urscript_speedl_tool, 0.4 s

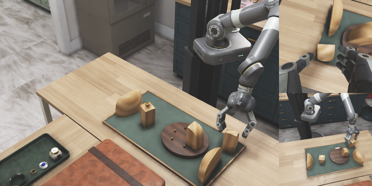R 381 1085 1081, -21 91 -36, -87 0 50, 77, tips 0 -52 176, 30 49 178, 0 49 178, -30 49 178. Base. Camera 1198, -2 62 78, 100 3 0

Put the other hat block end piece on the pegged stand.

speedl(in_tool([-0.012, -0.001, 0.093, 0.00, 0.00, 0.00]), a=5)
rq_move(151)
set_thumb([0.000, 0.013, 0.000])
set_index([0.000, -0.014, 0.000])
set_middle([0.000, -0.014, 0.000])
set_ring([0.000, -0.014, 0.000])
set_base([0.000, 0.000, 0.000])
